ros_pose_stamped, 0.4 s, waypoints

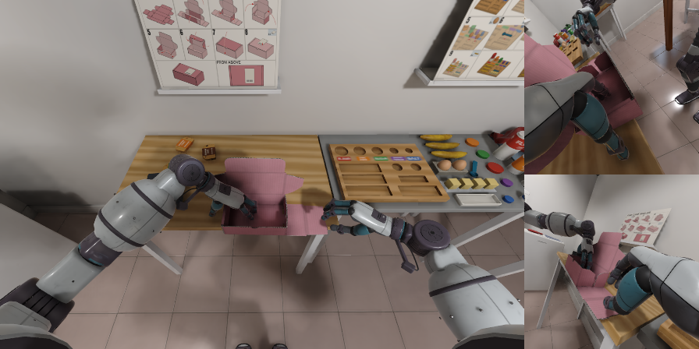R 439 -228 75, 22 64 -74, 53 56 64, 30, tips 21 33 153, 30 83 154, 6 83 155. L 492 110 25, 0 4 -100, 2 100 4, 119, tips 21 14 152, 30 -129 154, 6 -131 154. Base. Head 0 52. Camera 131 0 718, 62 0 -79, 0 -100 0
right_pose: {position: {x: 0.4394, y: -0.2276, z: 0.0745}, orientation: {x: -0.297, y: -0.883, z: -0.362, w: 0.000}}
right_gripper: {position: 0.0298}
right_thumb: {thumb_x: 0.0211, thumb_y: 0.0328, thumb_z: 0.1529}
right_index: {index_x: 0.0297, index_y: 0.0828, index_z: 0.1545}
right_middle: {middle_x: 0.0062, middle_y: 0.0831, middle_z: 0.1546}
left_pose: {position: {x: 0.4917, y: 0.1096, z: 0.0254}, orientation: {x: 0.009, y: 1.000, z: 0.021, w: 0.001}}
left_gripper: {position: 0.1190}
left_thumb: {thumb_x: 0.0214, thumb_y: 0.0139, thumb_z: 0.1518}
left_index: {index_x: 0.0298, index_y: -0.1288, index_z: 0.1538}
left_middle: {middle_x: 0.0058, middle_y: -0.1309, middle_z: 0.1541}
base: {forward: 0.0000, left: 0.0000, turn_left: 0.000}
head: {pan: 0.000, tilt: 0.907}

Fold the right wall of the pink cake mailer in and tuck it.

right_pose: {position: {x: 0.4299, y: -0.2418, z: 0.0455}, orientation: {x: -0.179, y: -0.917, z: -0.350, w: -0.076}}
right_gripper: {position: 0.0296}
right_thumb: {thumb_x: 0.0212, thumb_y: 0.0325, thumb_z: 0.1530}
right_index: {index_x: 0.0297, index_y: 0.0830, index_z: 0.1545}
right_middle: {middle_x: 0.0062, middle_y: 0.0833, middle_z: 0.1546}
left_pose: {position: {x: 0.4909, y: 0.1113, z: 0.0167}, orientation: {x: 0.010, y: 0.999, z: 0.043, w: -0.006}}
left_thumb: {thumb_x: 0.0211, thumb_y: 0.0137, thumb_z: 0.1514}
left_index: {index_x: 0.0297, index_y: -0.1294, index_z: 0.1536}
left_middle: {middle_x: 0.0058, middle_y: -0.1314, middle_z: 0.1552}
base: {forward: -0.0001, left: -0.0001, turn_left: 0.000}
head: {pan: -0.002, tilt: 0.908}
